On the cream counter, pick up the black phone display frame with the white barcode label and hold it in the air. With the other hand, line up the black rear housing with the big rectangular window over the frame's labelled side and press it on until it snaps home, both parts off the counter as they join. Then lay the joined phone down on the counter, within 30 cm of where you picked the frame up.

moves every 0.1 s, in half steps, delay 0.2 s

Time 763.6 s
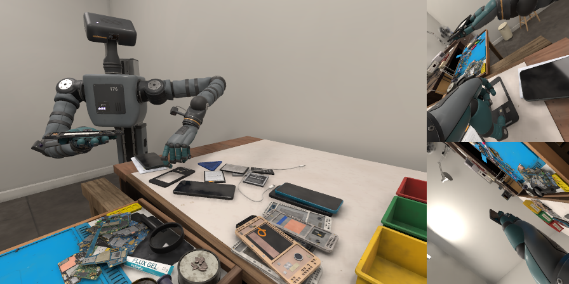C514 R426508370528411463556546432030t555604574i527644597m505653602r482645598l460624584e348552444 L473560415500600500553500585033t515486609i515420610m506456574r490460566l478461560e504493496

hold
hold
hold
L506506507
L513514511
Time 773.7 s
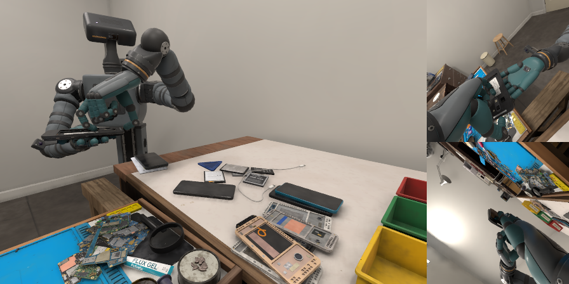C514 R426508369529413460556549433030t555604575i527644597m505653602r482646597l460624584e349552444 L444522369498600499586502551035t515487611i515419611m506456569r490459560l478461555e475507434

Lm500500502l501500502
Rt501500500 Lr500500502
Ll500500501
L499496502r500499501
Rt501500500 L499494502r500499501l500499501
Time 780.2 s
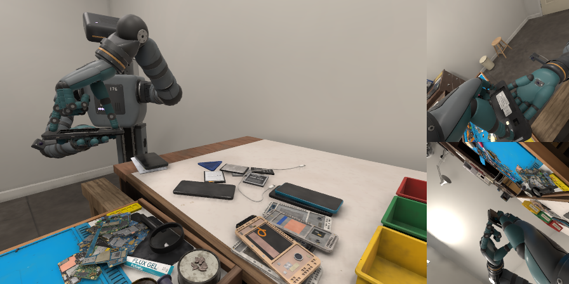C514 R426508369529413460556549433031t558603574i527644597m505653602r482645597l460624584e349552444 L433518363498600498588503547070t515511623i515396624m506456574r490460566l479461560e465501429

Rr500499501 L498502500500492500500
L499502502500490500500i499499500
L499502502500490500500
R499494504500500498500r500498502l500498501 L499502502500490500500
Rt498500501l500498502 L499504502500492500500t500499500
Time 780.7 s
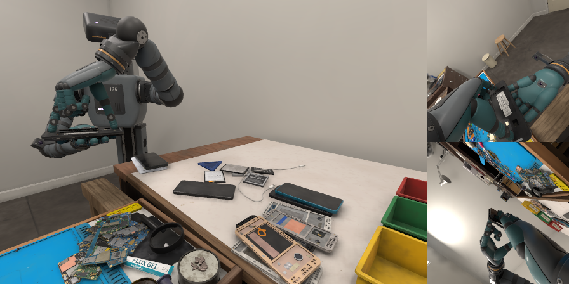C514 R426508369529413460556549434030t557604574i527644597m505653602r482646596l460624584e348552444 L433518362498600498585503553070t515511623i515397625m506456574r490460566l479461560e466502429

Rl500497503 L499502502500492500500
Rt498501501l500498502 L499502502
Rr501498502l500498503 Lt501498501i500498499
Rl500497503
Rt495502500l500497503 L499502504500504498500t501497501i500497499
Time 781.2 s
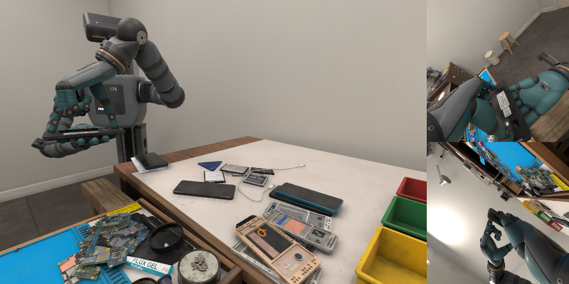C514 R426508369529413460556549433030t556604575i527644597m505653602r482645597l460623584e349552444 L433518362498600498582503557070t515512623i515397625m506456574r490460566l479461560e467503430

Rt499501500r501498503l500498502 L499502504500508498500
Rt496502500l500497503 L499504502500506500500i500496499
Rt501500500r500499502 Lt499498500
Rr500499501l500497503
Rl500497503
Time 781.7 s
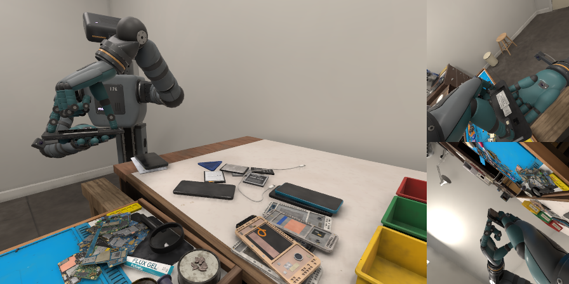C514 R426508369529413460556549433029t554605574i527644597m505653602r483644599l460622585e349552444 L433518362498600498584503554070t516510624i515395624m506456574r490460566l479461560e467503429

Rr499500500 Li500501500
Rt501499501l500497503 Lt498498500
Lt498496500
Rr500500499 Li500501501
Rt501499500r500499500
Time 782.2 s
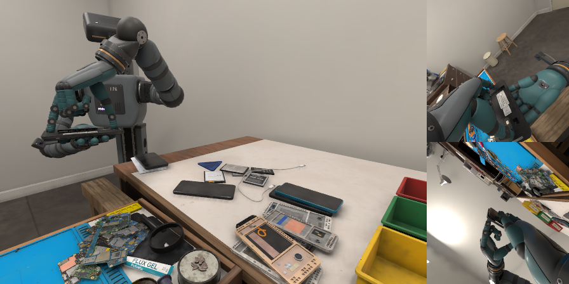C514 R426508369529413460556549433029t555604574i527644597m505653602r482645598l461622586e349552444 L433518362498600498584503554070t516510623i515395623m506456574r490460566l479461560e467503429

Rt501499500l499497504 L499502502500496500500i500503501
Rr500499501l498497504 L500502500500494500500t498497501
Rt500500501r500500501l498498503 L501504498500494500500t499498501i501503501
Rt501500500l498499501 L500504500500494500500
Rr500499501l498499501 L500504500500494500500
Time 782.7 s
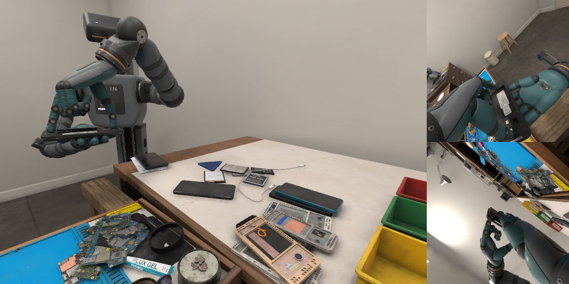C514 R426508369529413460556549433030t555604574i527644597m505653602r482645597l461622586e349552444 L434518362498600498583502556068t515509623i515396624m506456574r490460566l479461560e467503429

R497494503l498500500
Rl499499501 L500502500500496500500i499502500
Li499503500
Rl499498502 Lt500497500
Rr500498502 Li499504501
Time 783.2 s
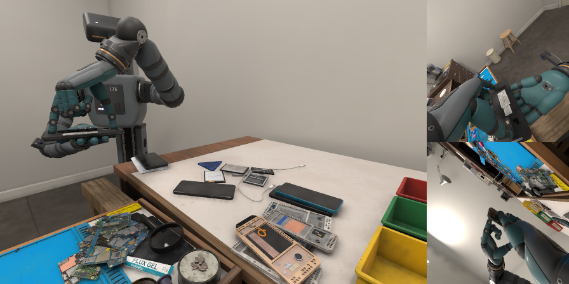C514 R426507369529413460556549433030t556604574i527644597m505653602r482645597l460623585e349552444 L434518361498600498580502560067t515509623i516398624m506456574r490460566l479461560e467503430

Rl499499501 Li500505501
Rr500498503 Li500506502
Li500506502
Li500506502
Rt500500501 L497504505i500506501
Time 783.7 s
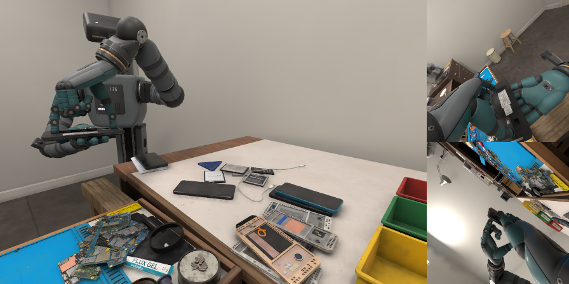C514 R426508369529413460556549433030t556604574i527644597m505653602r482645597l460624584e349552444 L434518361498600498580502560064t515507623i515402625m506456574r490460566l479461560e467503430

hold
Rr501498502 Lt501499501
Rt501499501l500499501
Rt500499501 Lt501499500
Rl501498501
Rt499500500l501497502 L499504502500500500500t501499500i501501501
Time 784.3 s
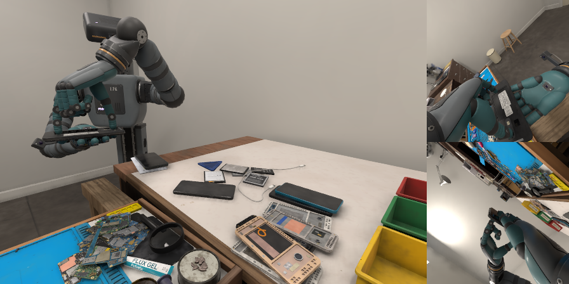C514 R426508369529413460556549434030t557604575i527644597m505653602r482645597l459623584e349552444 L434518361498600498580503560061t515507624i515406626m506456574r490460566l479461560e467503430

hold
Rt499500500l500499501
Li501500500
Rt499500501l500500501 Li500499499
Rt500500501r501498503l500499501 Li500497499
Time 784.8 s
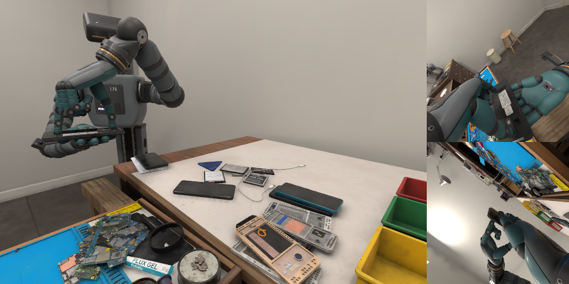C514 R426508369529413460556549434030t554604574i527644597m505653602r482645597l460623584e349552444 L434518361498600498580503560061t516507624i516406627m506456574r490460566l479461560e467503430

Rl500498502 Li500497499
Rt501500500l500497504 Li500497499
Rr501499501l500499502
Rr501498502l500498503
Rt501499500r501499501l500497503 Li500499500
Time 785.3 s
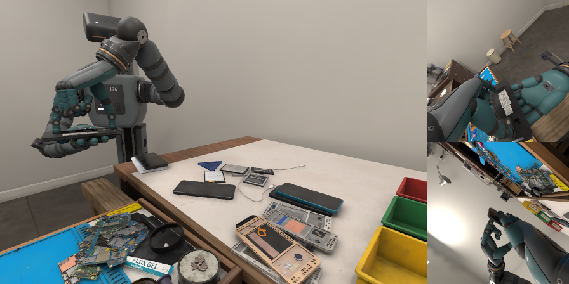C514 R426508369529413460556549434030t557604574i527644597m505653602r483645597l460623585e348552444 L434518361498600498580503560062t516507624i516403626m506456574r490460566l479461560e467503430

Rl500497504 Li499500500
Rt499500501r500498502 Li500501500
Rl500497503 Li500502501
hold
Rl501496504 Lt500499500i500502501
Rt500500501l500497502
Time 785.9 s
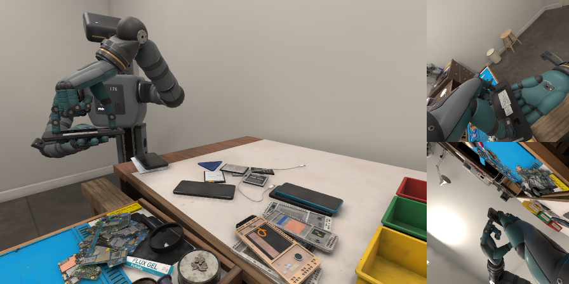C514 R426508369529413460556549434030t557604574i527644597m505653602r483645598l460623586e348552444 L434518361498600498580503560062t516507624i515404626m506456574r490460566l479461560e467503430

R499494502 L497502505i500501500
R499496502t501500500 L499498504i500500499
R497498503l501499502 L499492504i500499499
Rr500499501l501500501 L497488503i500498499
Rr500500499l501499502 L497488503i500494499
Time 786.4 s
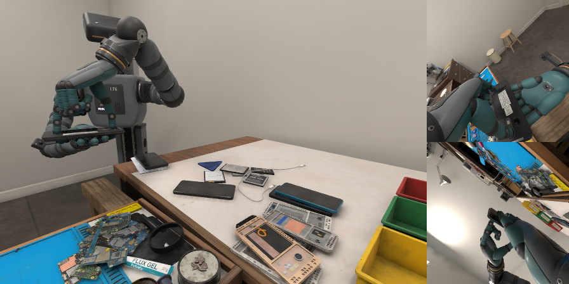C514 R426508369529413460556549433030t557603575i527644597m505653602r482644598l460621586e349552444 L434517361498600498580502560061t516507623i515405626m506456574r490460566l479461560e467503430

Rt498501500r500501499l500501500 L495490503502502501500t500503500i500493499
R499500504l499501498 L495496503505504503500t499504500
Rt497501500 L495500503i500498499
Rt501500500l500501498 L495502505502502501500
Rt501500500l500502498 L495502505502500500500i500499500
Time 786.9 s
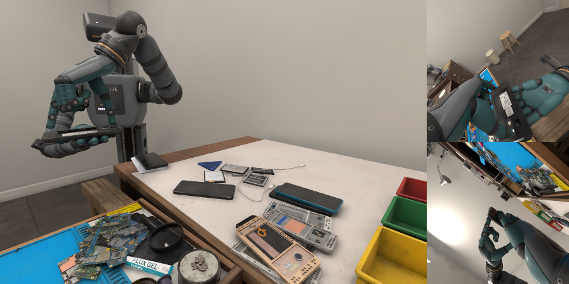C514 R426508369528413460556549433030t556604574i527644597m505653602r483645597l460622587e349553444 L434515361497600501581502559068t515510623i515397625m506456574r490460566l479461560e465500429

Rt500499500
Rt499500500l499502497
hold
Rt501500500
hold
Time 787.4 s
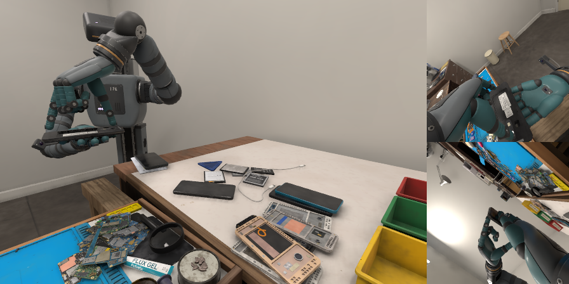C514 R426508369528413460557549433030t555604574i527644597m505653602r483645598l460623586e349553444 L433516362497600501581502559069t515510623i515396624m506456574r490460566l479461560e465500429

Rl500502498 L494496510502500500500
Rt499500500 L486492520507502494500
L477492532507502494500e500494498
Rl500502498 L469494542503500497500e514512505
Rt499500500 L472500544e516518508
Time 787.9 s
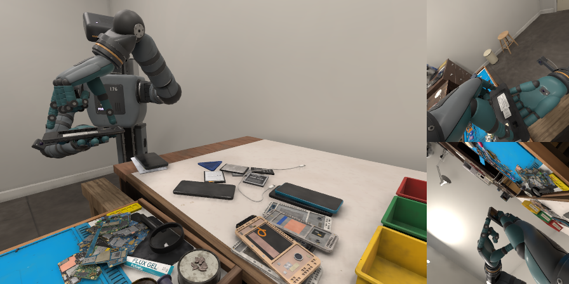C514 R426508369528413460557549433030t556604574i527644597m505653602r483645598l460623585e349553444 L431515364499600505582498558069t515510623i515396624m506456574r490460566l479461560e465500429

R499496502t501500500 L477502534
Rt502500500 L483508523
L490512511
Rt499500500 L497512503
Rt499500500 L502508500
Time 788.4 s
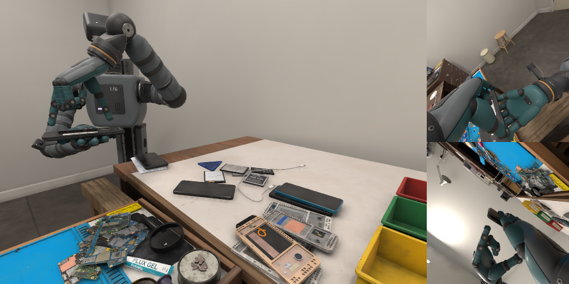C514 R426508369528413460556549433030t557604574i527644597m505653602r483645598l460624585e349552444 L426516373500600505581497558069t515510623i515396624m506456574r490460566l479461560e469504431

L504504499
Rt499500500 L503502497
L501500496
Rt501500501 L500498498
L500498500
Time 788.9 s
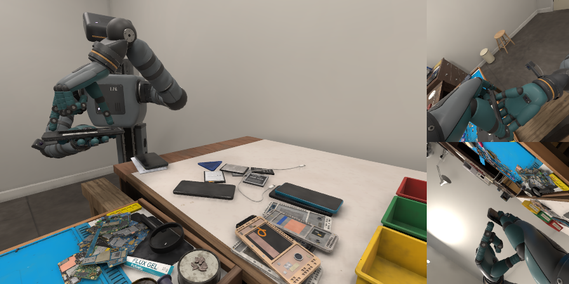C514 R426508369528413460556549433030t555604574i527644597m505653602r483645598l460624585e349552444 L427518371500600506581497558069t515510623i515396624m506456574r490460566l479461560e469505431

L500500500
Rt499500500 L500500500
hold
hold
Rt499501500
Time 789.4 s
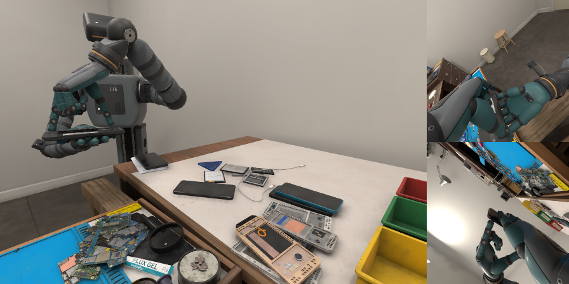C514 R426508369528413460556549433030t556604575i527644597m505653602r483645598l460624585e349552444 L427518371500600506581497558069t515510623i515396624m506456574r490460566l479461560e469504430

hold
hold
Rt501500500
hold
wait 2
Rt499500500
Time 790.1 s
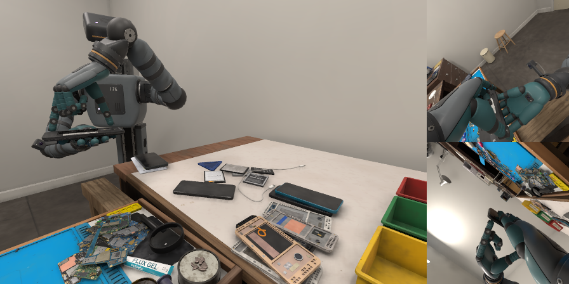C514 R426508369528413460556549433030t557604574i527644597m505653602r483645598l460624585e349552444 L427518370500600506581497558069t515510623i515396624m506456574r490460566l479461560e469504430

hold
Rt499500500
hold
hold
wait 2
Rt499500500
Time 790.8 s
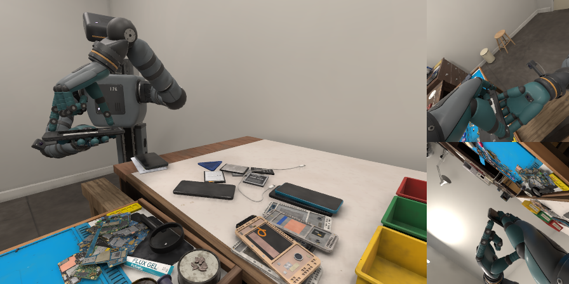C514 R426508369528413460556549433030t555604574i527644597m505653602r483645598l460624585e349552444 L427518370500600506581497558069t515510623i515396624m506456574r490460566l479461560e469504430

Rt499501500
hold
hold
Rt501500500
hold
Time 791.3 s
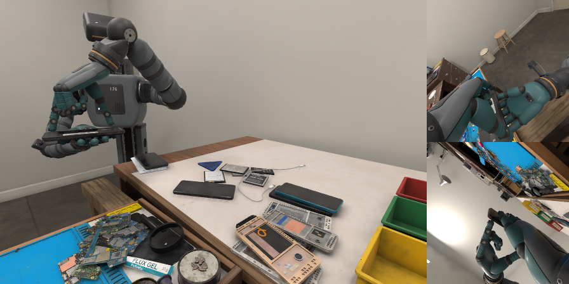C514 R426508369528413460556549433029t556604574i527644597m505653602r483645598l460624585e349552444 L427518370500600506581497558069t515510623i515396624m506456574r490460566l479461560e469504430

Rt499500500
hold
Rt500500501
hold
Rt501499500
hold
Rt499501500
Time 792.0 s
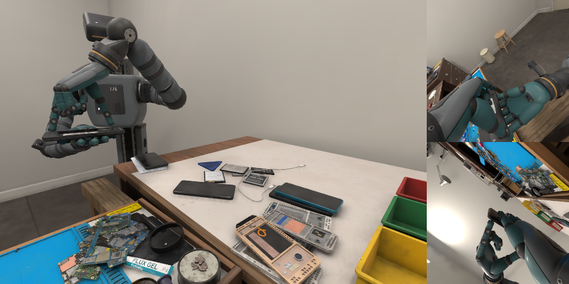C514 R426508369528413460556549433030t556604574i527644597m505653602r483645598l460624585e349552444 L427518370500600506581497558069t515510623i515396624m506456574r490460566l479461560e469504430

Rt497501500
Rt499501500 L498500500
L500500500
hold
hold
Rt501499500 L499498502
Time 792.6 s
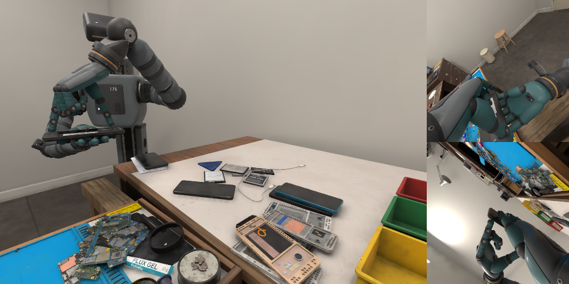C514 R426508369528413460557549433029t556604574i527644597m505653602r483645598l460624585e349552444 L427518370500600506581497558069t515510623i515396624m506456574r490460566l479461560e468504430

hold
Rt500500501r499500500
Rt499500501 L497496505
L495490505
L497486503
Rr501500500 L500484500
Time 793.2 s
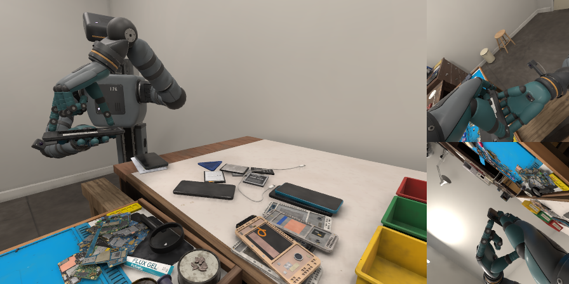C514 R426508369528413460556549433030t556604575i527644597m505653602r482645597l460624585e349552444 L427517370500600506581497558069t515510623i515396624m506456574r490460566l479461560e468504430

L508488490
L514496482498500500500
L516500480
Rt500501499 L515500478496500501500
L513500478
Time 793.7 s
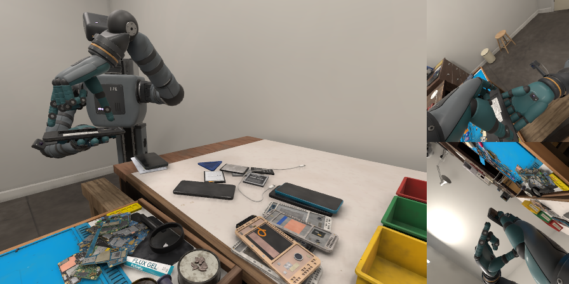C514 R426508369528413460556549433030t555604575i527644597m505653602r483645597l460624585e349552444 L430515367499600505581498558069t515510623i515396624m506456574r490460566l479461560e466500429

L514498480496500501500
Rt501499500 L508500490
L502500500
Rt500500501
Rt499500501
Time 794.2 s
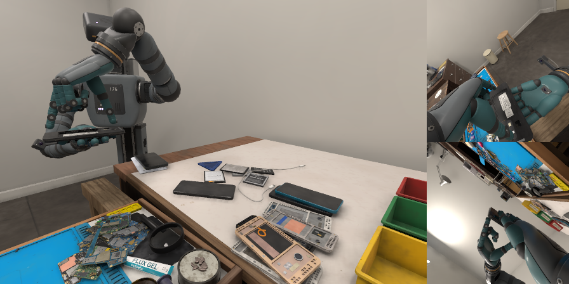C514 R426508369528413460556549433029t556604574i527644597m505653602r483645597l460624585e349553444 L433515362498600503582500558069t515510623i515396624m506456574r490460566l479461560e464498428

hold
hold
L497502503
L495506503
L495510503
L497510503
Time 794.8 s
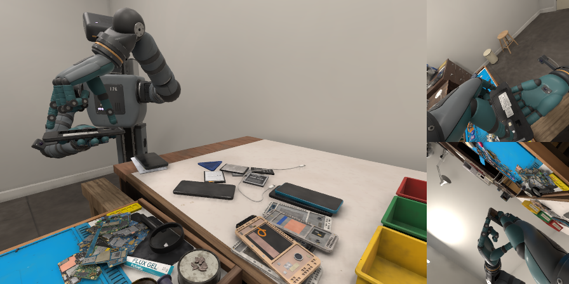C514 R426508369528413460556549433030t555604575i527644597m505653602r483645597l460624585e349553444 L433515361499600503581500558069t515510623i515396624m506456574r490460566l479461560e464499428

R499494502 L499510504
R499492502 L499510504500498500500
L497504503500496500500
Rl499500500 L497502503500494500500
Rr499499501l500499501 L497502505500502500500t501500500
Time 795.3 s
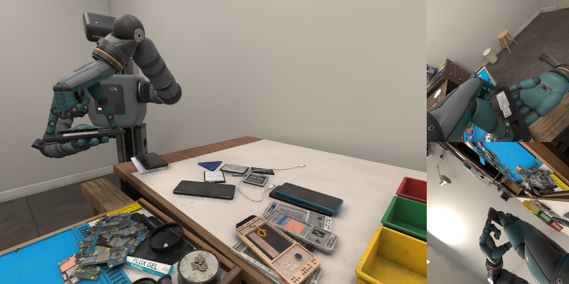C514 R426508369529413460556549434030t555604574i527644597m505653602r483646597l460624584e349552444 L433518362498600503581500558069t515510623i515396624m506456574r490460566l479461560e465500429

L497502505500512500500
Rr500498502l500499500 L497502503500506500500
Rr500498502l499500499 L497502503500498500500
Rl500499501 L499502504500496500500
hold
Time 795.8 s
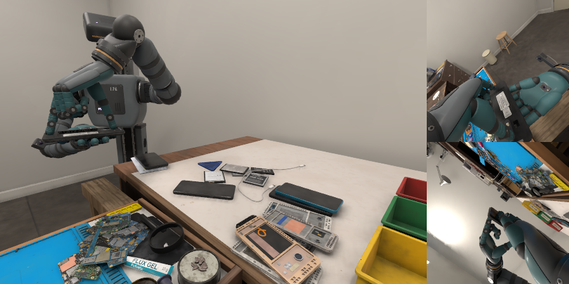C514 R426508369529413460556549434030t555604574i527644597m505653602r482645597l460624584e349552444 L433518361498600503582500557070t515511623i515396624m506456574r490460566l479461560e465500428

Rr500498502 Lt500499500
Rl500498501
Rr500498503
R497490503l500498502 L497506503
R497486503l500501499 L497512503
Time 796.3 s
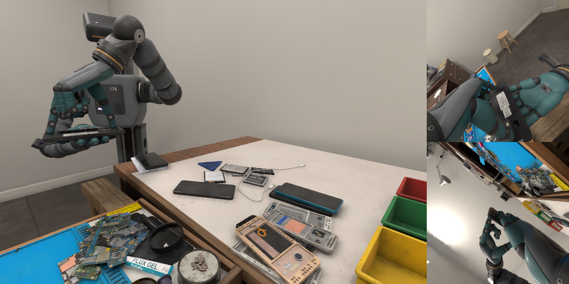C514 R426508369529413460556549434030t555604574i527644597m505653602r482645597l460623584e349552444 L433518362498600503581500558070t515511623i515396624m506456574r490460566l479461560e465501429

R497484505t501500500 L499518504t500498500
R499482504r501498502l500500501 L499520504t501496500i500501500
R499478504r501496504 L499522504t501495501
R499476504t501498502l500498503 L499524504
Ri499498502r500495506l500496505 L499524504505500495500i500503501
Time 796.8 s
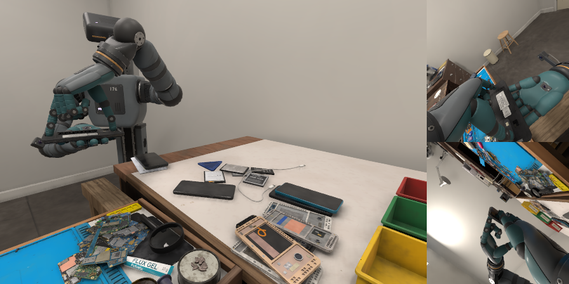C514 R426508369529414459556550434030t557605572i527645595m505654601r483647595l460625582e348552444 L433519361498600502581501558070t515511623i515394624m506456574r490460566l479461560e466502429

R499474504t500498503l500495506 L499522504508500490500
Rt500498504l500494507 L499522504505500495500i500504501
Rt499498504i499497503r499494507 L499524504500498502500
Rt500498505m499498502r499493508l500494506 L501524506497498505500i501505501
Ri499497503l500494507 L501524506496500507500t501495501i501506502
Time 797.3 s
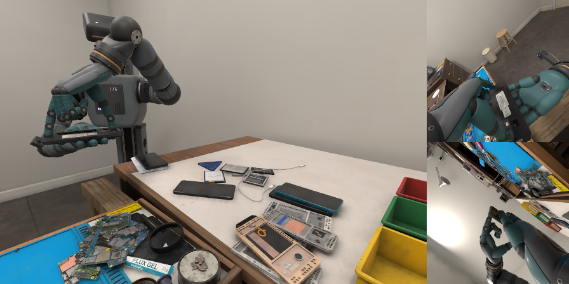C514 R426507369530414458555551434030t555605573i527645595m505654601r483647595l460624583e348552443 L433519361499600503581499558071t515511623i515395623m506456574r490460566l479461560e465501429

Rt500497504i499497503r500493508 L501524506500500502500i501507502
Rt501497504l500493508 L499524504505500495500i501509503
Rt500498503l500493507 L497524503506500492500i501512503
Rm500501500r500494506 Li501514504
Rm500501499l500494506 Li501515504
